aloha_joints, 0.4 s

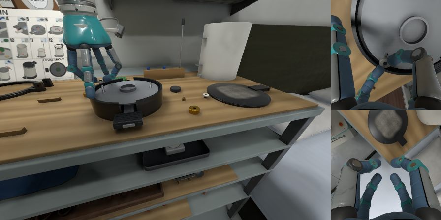R joints 137 77 -110 111 119 -79 122, 428 -268 283, 21 1 -98, 33 -94 6, 26, tips 0 -20 123, 20 0 124, 0 20 123, -20 0 123. L joints 105 51 -101 104 -74 68 -8, 448 157 72, 0 -1 -100, 25 -97 1, 11, tips 0 12 112, 84 0 118, 0 -12 111, -87 0 116. Torso joints 410. Base. Head 0 32. Camera 167 0 164, 85 0 -52, 0 -100 0
[1.828, 0.888, -1.758, 1.815, -1.293, 1.180, -0.133, 0.09, 0.000, 0.012, 0.112, 0.084, 0.000, 0.118, 0.000, -0.012, 0.111, -0.087, 0.000, 0.116, 2.387, 1.339, -1.927, 1.931, 2.071, -1.375, 2.130, 0.20, 0.000, -0.020, 0.123, 0.020, 0.000, 0.124, 0.000, 0.020, 0.123, -0.020, 0.000, 0.123, 0.410, 0.000, 0.000, 0.000, 0.000, 0.550]

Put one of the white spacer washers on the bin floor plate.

[1.812, 0.895, -1.763, 1.837, -1.325, 1.143, -0.114, 0.00, 0.000, 0.009, 0.109, 0.087, 0.000, 0.116, 0.000, -0.007, 0.108, -0.087, 0.000, 0.116, 2.387, 1.339, -1.928, 1.931, 2.071, -1.375, 2.130, 0.20, 0.000, -0.020, 0.123, 0.020, 0.000, 0.124, 0.000, 0.020, 0.123, -0.020, 0.000, 0.123, 0.410, 0.000, 0.000, 0.000, 0.000, 0.550]
